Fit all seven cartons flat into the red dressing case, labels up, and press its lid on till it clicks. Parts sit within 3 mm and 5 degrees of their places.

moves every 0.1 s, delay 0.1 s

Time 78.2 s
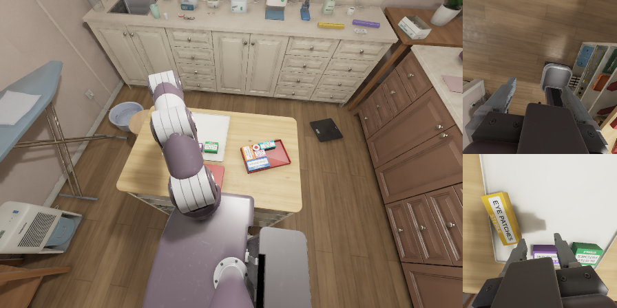C561 R435703397501600499598499519056e452590356 L378662175501600500513500599094e416547182 E417562

R455502515
R467504511
R480505506
R491503502
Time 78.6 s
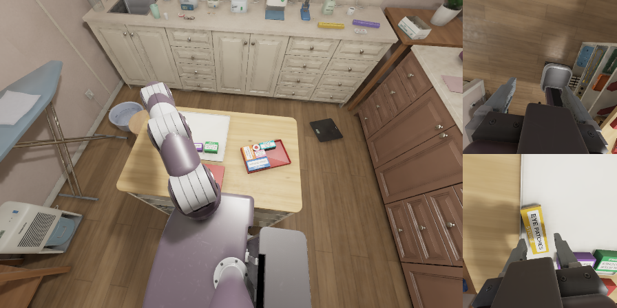C561 R418705402501600499598499519056e442602355 L378662175501600500513500599094e417547182 E417562

hold
hold
hold
hold
hold
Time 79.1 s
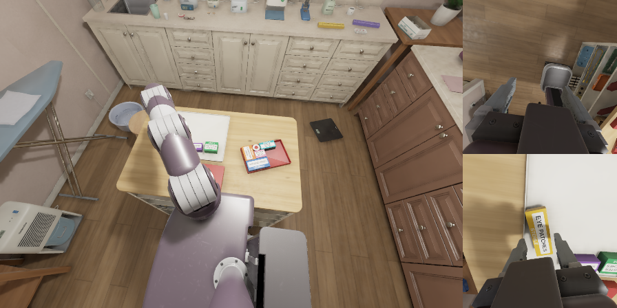C561 R417705403500600500598500519056e441603355 L378662175501600500513500599094e416547182 E417562

R502507499500501500497
R502515499
R502518499
R501516499
